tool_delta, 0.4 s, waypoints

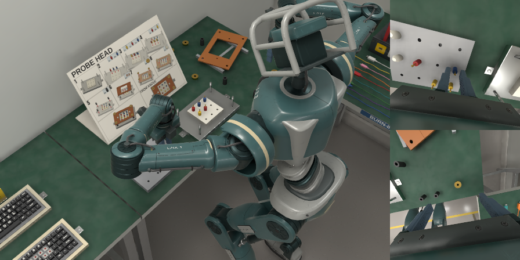R 315 1217 1356, -1 100 0, 68 0 73, 110. L -113 1313 981, 0 100 -1, 68 0 74, 22. Base. Camera 1357, -1 78 62, 100 1 0

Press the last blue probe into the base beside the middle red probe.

R500500500 L500500500500500500479 B500500500
